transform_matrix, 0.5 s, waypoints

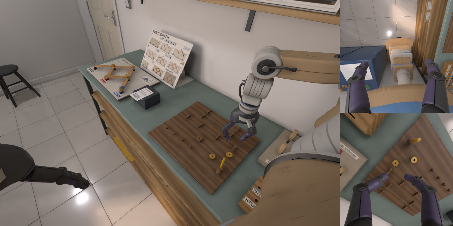R 234 -519 137, 0 0 -100, 72 69 0, 37, tips 0 -27 146, 0 27 147. L 284 48 350, -1 0 -100, 0 -100 0, 126, tips 0 75 146, 0 -74 147. Base. Head -40 42. Camera 80 -57 642, 57 -48 -67, -64 -77 0
right matrix: -0.692 0.722 0.002 0.234 0.722 0.692 0.003 -0.519 0.000 0.004 -1.000 0.137; gripper: 0.037; thumb: 0.000 -0.027 0.146; index: 0.000 0.027 0.147
left matrix: 1.000 0.002 -0.009 0.284 0.002 -1.000 0.003 0.048 -0.009 -0.003 -1.000 0.350; gripper: 0.126; thumb: 0.000 0.075 0.146; index: 0.000 -0.074 0.147
base: 0.000 0.000 0.000
head: -0.700 0.735

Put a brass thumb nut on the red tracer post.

right matrix: -0.698 0.716 0.005 0.231 0.716 0.698 -0.002 -0.520 -0.005 0.002 -1.000 0.025
left matrix: 1.000 0.002 -0.009 0.284 0.002 -1.000 0.004 0.048 -0.009 -0.004 -1.000 0.350
head: -0.698 0.735
